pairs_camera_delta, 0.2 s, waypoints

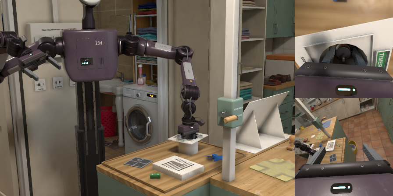R -421 -110 1490, 77 54 -34, -60 45 -66, 110. L 213 252 1841, 2 98 20, -79 14 -60, 51. Base. Camera 648, -2 -98 -20

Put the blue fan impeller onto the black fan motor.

R: position x=-1 y=+0 z=+1 rotation rx=+0.0 ry=+0.0 rz=-0.1 | L: position x=-1 y=-12 z=-1 rotation rx=+0.0 ry=+0.0 rz=+0.1 | base forward=+0 left=+0 turn_left=+0.0
